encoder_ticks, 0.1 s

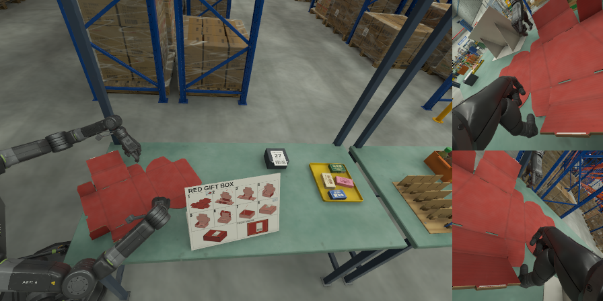R joints 81 34 -37 58 86 -91 -54, 642 -262 65, 2 7 -100, 37 93 7, 30, tips 16 16 107, 16 78 108, 6 43 74, -9 40 66, -21 39 59. L joints 83 23 -45 61 84 -83 -42, 650 117 62, 2 -7 -100, -33 94 -7, 30, tips 16 -16 107, 16 -78 108, 6 -43 75, -9 -40 66, -21 -39 60. Torso joints 174. Base. Camera 539 -802 1014, 45 54 -71, 82 -56 9
2966,2437,1632,2704,3028,1017,1438,30,16,16,107,16,78,108,6,43,74,-9,40,66,-21,39,59,2989,2308,1536,2747,3000,1106,1570,30,16,-16,107,16,-78,108,6,-43,75,-9,-40,66,-21,-39,60,174,0,0,2048

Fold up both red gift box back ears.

2915,2436,1631,2698,3027,1052,1387,30,16,16,107,16,78,108,6,43,74,-9,40,66,-21,39,59,2942,2306,1532,2737,2994,1138,1525,30,17,-16,106,16,-78,108,6,-43,75,-9,-40,66,-21,-39,60,175,0,0,2048
